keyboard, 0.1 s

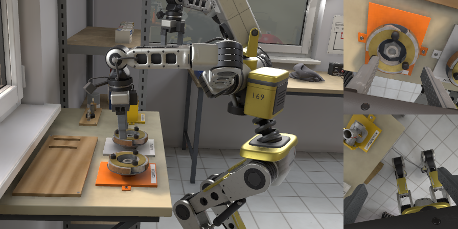R 15 218 1552, 0 100 0, 54 0 84, 110. L -113 378 1000, 9 100 1, -7 0 100, 66. Base. Camera 502, 2 31 95, 100 -7 0

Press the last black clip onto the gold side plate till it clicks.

L> d5 r3 w4 i1 l3 z19
